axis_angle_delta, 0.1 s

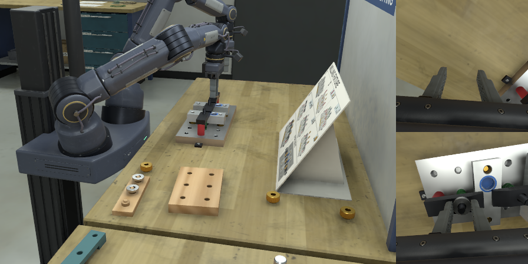R 376 268 93, 0 0 -100, 0 -100 0, 29. L 361 519 132, 0 0 -100, 50 -87 0, 49. Base. Camera 695 -1230 559, -23 90 -38, 97 25 1

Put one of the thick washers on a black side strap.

right position: 0.0 0.0 0.0; rotation: 0.42 -0.90 0.12 0.1; gripper: 4.4
